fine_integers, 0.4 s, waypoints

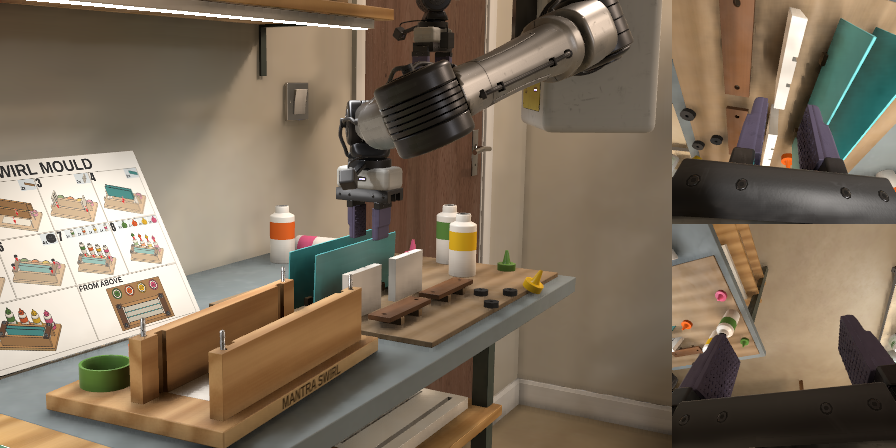R 250 -500 396, 0 0 -100, -49 -87 0, 94. L 364 182 144, 0 0 -100, 89 -45 0, 31. Base. Camera 305 1608 388, 8 -98 -16, -100 -8 0
25001,-49994,39617,30371,-7948,-2,9400,36417,18250,14360,26758,16435,-3,3084,0,0,0

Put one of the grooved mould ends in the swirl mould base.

24997,-50006,39621,30373,-7948,-1,9400,37323,20083,8500,26823,16296,-16,3084,-11,-25,1
